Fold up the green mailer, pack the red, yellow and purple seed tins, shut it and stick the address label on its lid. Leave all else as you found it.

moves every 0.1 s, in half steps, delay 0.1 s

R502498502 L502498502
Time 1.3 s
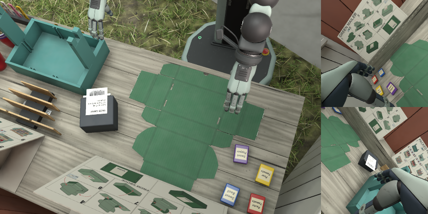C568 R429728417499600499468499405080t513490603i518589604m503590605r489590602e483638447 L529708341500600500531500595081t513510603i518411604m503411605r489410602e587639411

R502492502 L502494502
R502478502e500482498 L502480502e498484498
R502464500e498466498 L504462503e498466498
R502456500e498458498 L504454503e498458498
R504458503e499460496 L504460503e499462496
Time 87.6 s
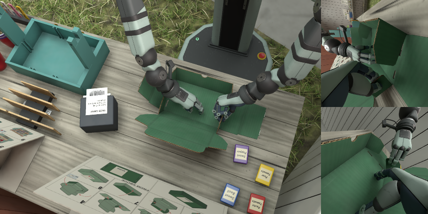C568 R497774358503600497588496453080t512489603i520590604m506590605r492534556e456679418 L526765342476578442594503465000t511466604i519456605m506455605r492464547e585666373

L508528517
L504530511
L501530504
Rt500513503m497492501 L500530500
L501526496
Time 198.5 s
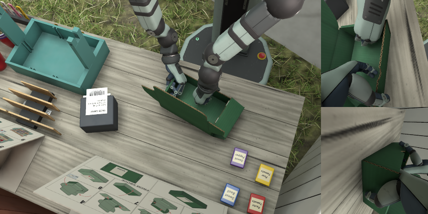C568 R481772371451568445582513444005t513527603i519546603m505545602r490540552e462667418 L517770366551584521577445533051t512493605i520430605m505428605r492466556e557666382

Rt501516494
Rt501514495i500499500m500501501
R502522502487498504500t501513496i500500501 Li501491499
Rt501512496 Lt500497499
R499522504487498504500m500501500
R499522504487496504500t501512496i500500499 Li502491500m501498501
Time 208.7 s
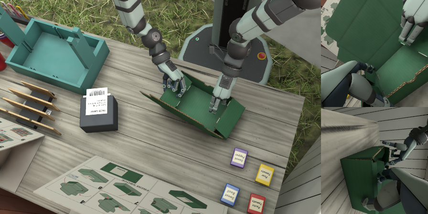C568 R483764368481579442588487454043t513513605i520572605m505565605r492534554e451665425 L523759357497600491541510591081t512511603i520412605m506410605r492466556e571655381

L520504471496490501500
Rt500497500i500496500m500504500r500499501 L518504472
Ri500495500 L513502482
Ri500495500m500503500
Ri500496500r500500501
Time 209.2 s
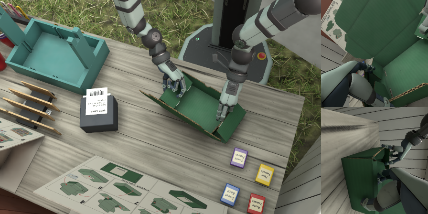C568 R483764368481579442588487454045t513512605i520571605m505568605r492534555e451665425 L528760350495599486533515593081t513511603i520412605m506410605r492466556e573658379

Ri500496500
Lm499500500
hold
hold
hold
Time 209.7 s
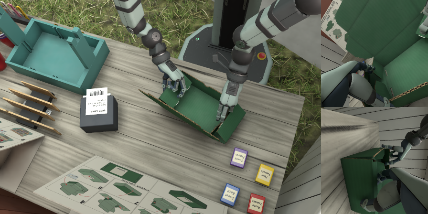C568 R483764368481579442588487454045t513510605i520568606m505569605r492534556e451665425 L528760350495599486534515593081t513511603i520412605m505410605r492466556e573658379

L501500504
Ri501498499
hold
hold
Li499496498m498491497
hold
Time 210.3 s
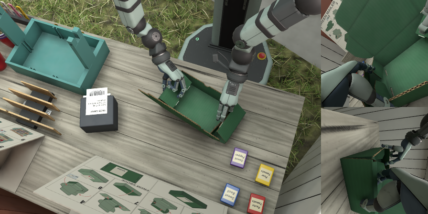C568 R483764368481579442588487454045t513510605i520568605m505569605r492534556e451665425 L528760351495599486534515593081t513511603i520412605m505410605r492466556e573658379

Ri500499500 Lm498491497
Ri500499501 Li500496498m498491496
Lm498491496
Lm499492496
Ri499499500 Lm500497499
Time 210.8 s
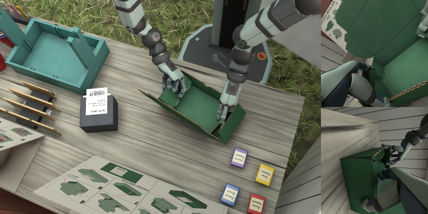C568 R483764368481579442588487454046t513510605i520568605m505569605r492534556e451665425 L528760351495599486534515593081t513511603i519411604m502397601r492466556e573658379

Lm501501501
Lm501502502
Lm501502502
Lm501500501
Ri501500500
L502500500502500500500m500498500
L500504500504500499500
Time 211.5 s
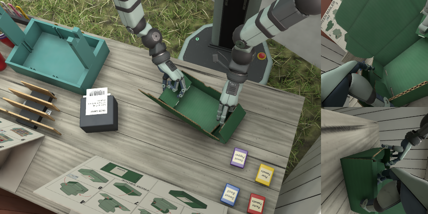C568 R483764368481579442588487454046t513510605i520568605m505569605r492534556e451665425 L528760351495599487534514593081t513511603i519411604m504395601r492466556e573658379

L500510502507502497500
L501510506507502497500
L501506508506502499500
L501504510506504499500
L502502512507506497500
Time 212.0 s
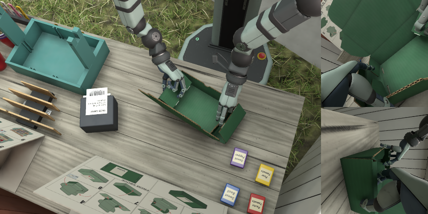C568 R483764368481579442588487454046t513510605i520568605m505569605r492534556e451665425 L527763352497600492535508593081t512511603i519411604m503394601r492466556e574658378

L502502512507504497500
L500502512506504499500
Ri499500500 L501504510506504499500
L503504508504504499500
L503502507
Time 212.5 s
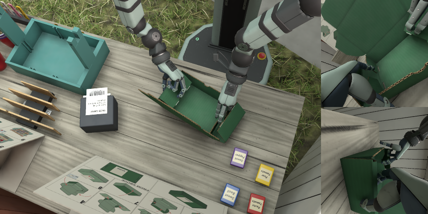C568 R483764368481579442588487454046t513510605i520568605m505569605r492534556e451665425 L528764354499600498539502592081t512511603i519411604m503394601r492466556e575658378

L503500505500502500500
L502498502
Ri501500500
L502494498502500498500i501500500m502517504
L507472491511502494500
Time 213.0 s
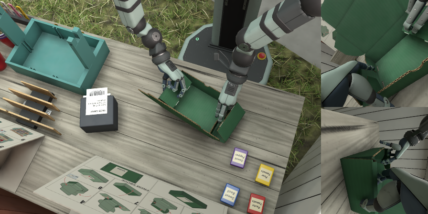C568 R483764368481579442588487454046t513510605i520569605m505569605r492534556e451665425 L528764355499600499541501591081t512511603i519411604m503394601r492466556e576658378

L511450481520504491500
L506454473519506493500
L497474465513508494500
L491490464507506497500
L488496472502504498500
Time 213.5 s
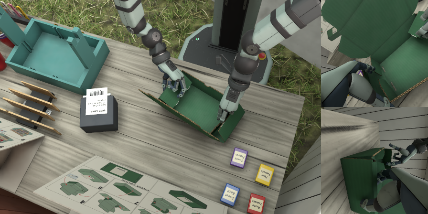C568 R483764368481579442588487454046t513510605i520569605m505569605r492534556e451665425 L529755349506599512544487589081t512511603i520412605m505410605r492466556e582653380

Ri500500499 L487498476
L489498478500502500500
L494498487
hold
Ri500499501
